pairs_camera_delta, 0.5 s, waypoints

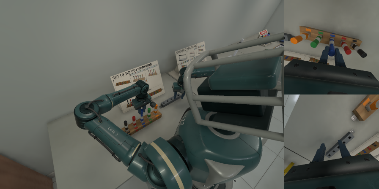R 265 18 928, 0 71 70, -100 -1 1, 42. L -2 108 814, 0 71 71, -83 40 -40, 20. Base. Camera 811, 0 -71 -71

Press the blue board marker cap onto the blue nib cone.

R: position x=+0 y=+0 z=+0 | L: position x=-1 y=+19 z=+20 grip=-6 | base forward=+0 left=+0 turn_left=+0.0
